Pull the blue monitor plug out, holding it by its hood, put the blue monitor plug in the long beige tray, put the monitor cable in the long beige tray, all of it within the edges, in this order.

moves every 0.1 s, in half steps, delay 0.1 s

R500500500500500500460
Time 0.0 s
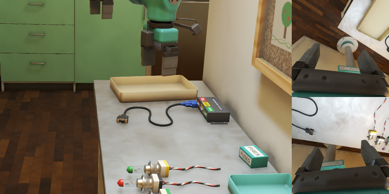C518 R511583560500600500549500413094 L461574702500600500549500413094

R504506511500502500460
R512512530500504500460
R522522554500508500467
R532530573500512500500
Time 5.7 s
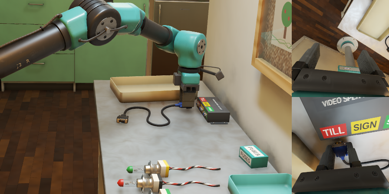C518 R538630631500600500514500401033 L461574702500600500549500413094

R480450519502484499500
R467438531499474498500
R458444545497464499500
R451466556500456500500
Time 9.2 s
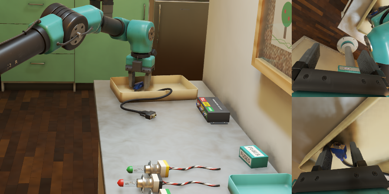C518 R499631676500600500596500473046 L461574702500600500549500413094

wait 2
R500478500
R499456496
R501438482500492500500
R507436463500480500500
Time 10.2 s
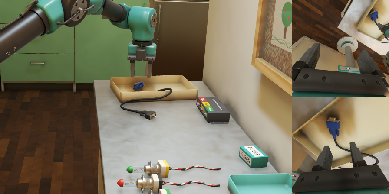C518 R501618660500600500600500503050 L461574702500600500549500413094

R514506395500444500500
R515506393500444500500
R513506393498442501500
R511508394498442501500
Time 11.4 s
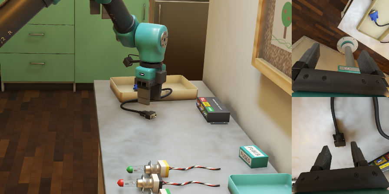C518 R507622608500600500555500584050 L461574702500600500549500413094

R498518501
R498536501498500501500
R497544499
R497540499
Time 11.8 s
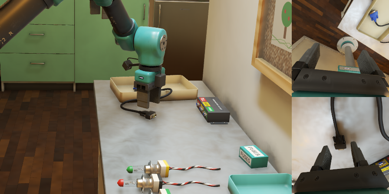C518 R507627609500600500555500584050 L461574702500600500549500413094

R500536500
R500530500
R500516500
hold
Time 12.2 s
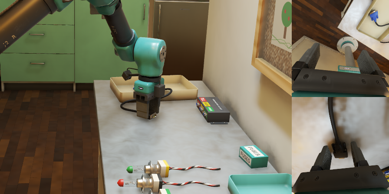C518 R507634608500600500555501584050 L461574702500600500549500413094

R500500500
R500500500500500500495
hold
hold
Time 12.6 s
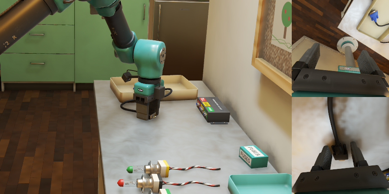C518 R507634608500600500555500584045 L461574702500600500549500413094

hold
R501500502500500500460
R500500500500500500460
R500500500500500500464
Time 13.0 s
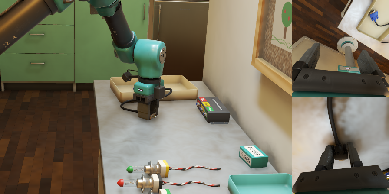C518 R507634609500600500555500584034 L461574702500600500549500413094

hold
hold
hold
R500478500500498500500
R497450499
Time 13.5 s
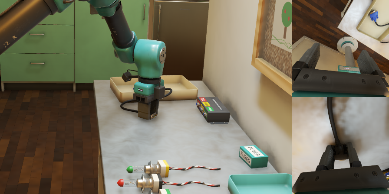C518 R507632608500600500555501584033 L461574702500600500549500413094

R498420501
R496406506500502500500
R474416526500516500500
R451434550500528500500
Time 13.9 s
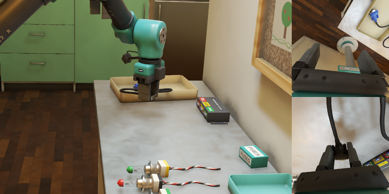C518 R504614611500600500558500581033 L461574701500600500549500413094

R436462567500538500500
R431484575501542502500
R426494579501544502500
R426496579501544502500
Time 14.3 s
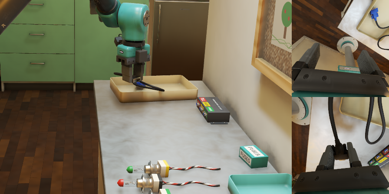C518 R490609627500600500580500560033 L461574702500600500549501413094

R427496577500544500500
R431496571500542500500
R445496557502532499500
R462498539503522501500
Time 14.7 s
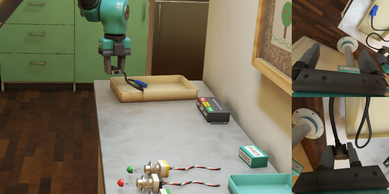C518 R475608642500600500594500533033 L461574702500600500549500413094

R482498520501510502500
hold
R500502500500500500500
hold
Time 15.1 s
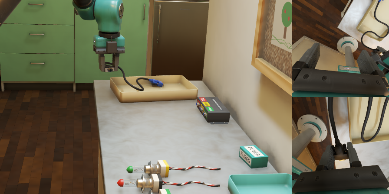C518 R473608644500600500596500529033 L461574702500600500549500413094

hold
hold
hold
R519512505
R538526513
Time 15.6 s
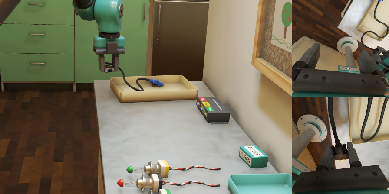C518 R474609645500600500596500529033 L461573702500600500549500413094

R553538520
R561542523
R567548523501502497500
R563548522501502497500
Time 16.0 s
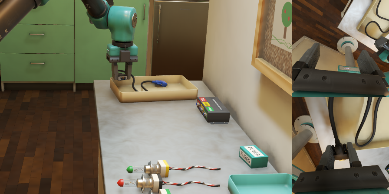C518 R487618649500600500596500529033 L461574702500600500549500413094

R548556517502504499500
R530560511502504499500
R513552506499504498500
R503538501
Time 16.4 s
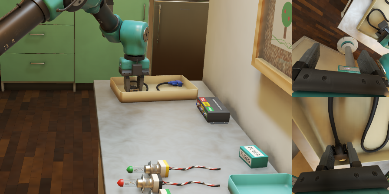C518 R495630652500600500597500526033 L461574702500600500549500413094

R499520498500502500500
hold
hold
hold
R500500500500500500511
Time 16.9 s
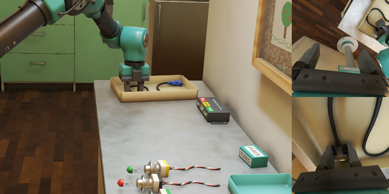C518 R494633652500600500597500525033 L461574702500600500549500413094

hold
hold
hold
R500490500
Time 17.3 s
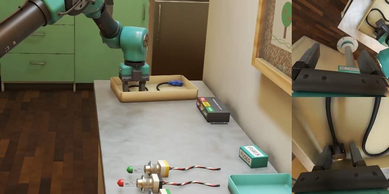C518 R495633652500600500597500525044 L461574702500600500549500413094

R500472500
R500446500
R500424500
R498412501
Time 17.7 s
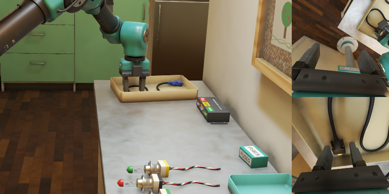C518 R495624651500600500597500525044 L461574702500600500549500413094

R501408502
R500422500
R500446500
R500470500
